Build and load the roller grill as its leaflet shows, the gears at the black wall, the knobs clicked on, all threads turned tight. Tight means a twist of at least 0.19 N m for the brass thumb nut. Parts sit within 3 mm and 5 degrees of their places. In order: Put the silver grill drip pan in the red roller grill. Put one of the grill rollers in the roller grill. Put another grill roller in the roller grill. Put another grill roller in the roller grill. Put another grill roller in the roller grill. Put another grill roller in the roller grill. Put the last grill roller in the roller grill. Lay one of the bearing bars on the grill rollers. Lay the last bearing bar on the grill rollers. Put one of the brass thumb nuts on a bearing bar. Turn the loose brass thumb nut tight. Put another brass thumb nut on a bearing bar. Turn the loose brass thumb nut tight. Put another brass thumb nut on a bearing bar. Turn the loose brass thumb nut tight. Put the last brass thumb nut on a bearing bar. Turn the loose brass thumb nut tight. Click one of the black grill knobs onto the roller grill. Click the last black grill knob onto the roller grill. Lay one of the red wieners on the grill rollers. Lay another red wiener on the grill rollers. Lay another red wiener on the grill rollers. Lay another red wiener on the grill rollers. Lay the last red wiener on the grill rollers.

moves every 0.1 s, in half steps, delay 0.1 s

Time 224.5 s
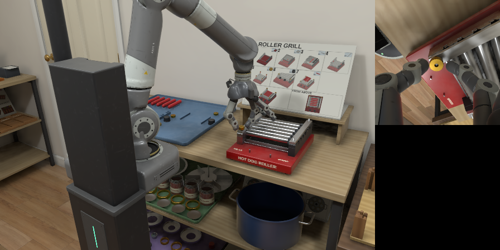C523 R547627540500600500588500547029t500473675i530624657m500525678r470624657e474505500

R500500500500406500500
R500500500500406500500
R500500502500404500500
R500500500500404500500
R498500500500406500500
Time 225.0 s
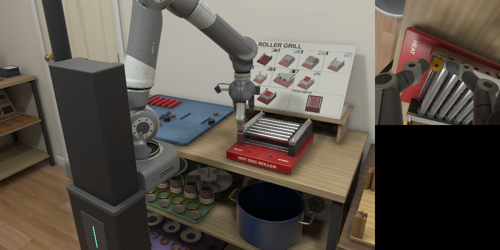C523 R547627540500600500516500599029t500473675i530624657m500525678r470624657e474505499

R498498500500406500500
R500500498500406500500
R500500498500406500500
R500500500498406500500
R500500500498418500500
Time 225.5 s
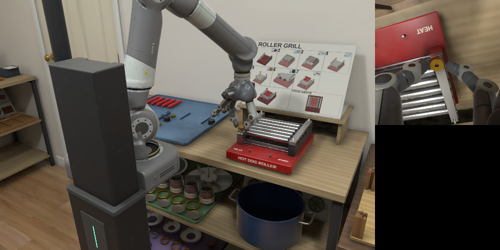C523 R546627540500600500432500573029t500473675i530624657m500525678r470624657e474505499

R500500500500454500500
R500500500500486500500
hold
hold
hold
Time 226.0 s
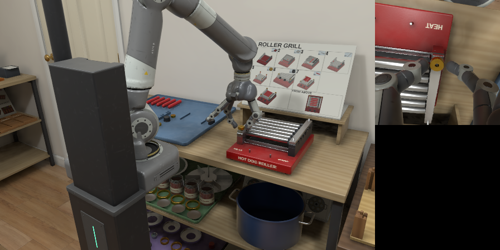C523 R546627540500600499413500549029t500473675i530624657m500525678r470624657e474505499

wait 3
R500502500500502500500t500504500m500496500
R500502500500506500500
R500500500500516500500m500496500
R498500500502532500500m500497499
R498500500502558500500t500509497i500497502m500485495r500497503
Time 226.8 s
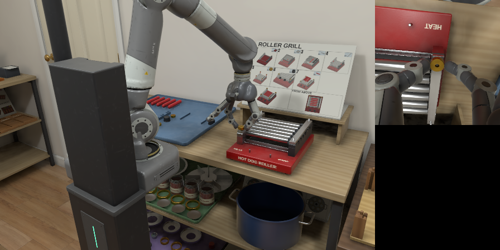C523 R546627540500600499416500555024t500475676i530624657m500522678r470624657e474505499

R500500500500582500500t500518493i500494505m500474488r500494505
R500500500500594500500t500521491i500492506m500471486r500493506
R500500500500596500500t500521492i500492506m500472487r500492506
R500498500500596502500t500519493i500492506m500474489r500492506
R500498502500594502500i500492505r500492506
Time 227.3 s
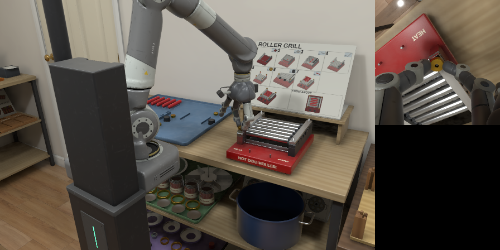C523 R546627540500600500476500597019t500477675i530617663m500519677r470618663e474505499

R500498502500594500500t500518493i500492505m500475489r500492505
R500498500500596500500t500517494i500492505m500476490r500492505
R500500500500596500500t500516494i500492505m500477491r500492505
R500500500500594500500i500492505m500478491r500492505
R500498502500594498500t500515495i500491504m500479492r500492504
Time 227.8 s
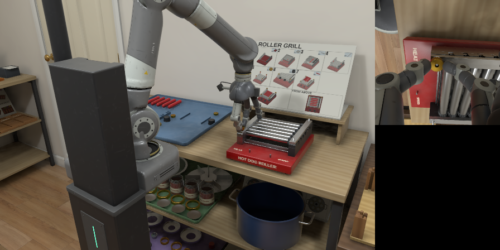C523 R547627540499600500563500578019t500477675i530605671m500519677r470606671e474505500

R500498502500596500500i500493503r500493504
R500500500500596500500t500514495i500495502m500480492r500494503
R500500500500594500500m500481492
R500498500500594498500t500513495m500482493
R500500500500596500500t500512496m500483494
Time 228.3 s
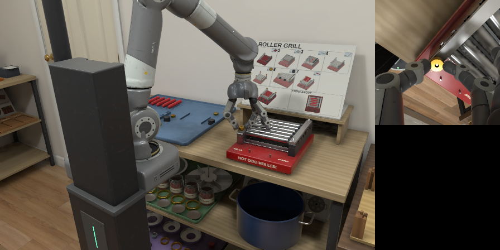C523 R547627540499600500600501498019t500477675i530596676m500519677r470596676e474505501

R500500500500596500500m500484494r500499500
R500500500500594500500
R500500500500594498500t500511496m500485494
R500500500500596498500
R500498500500596500500
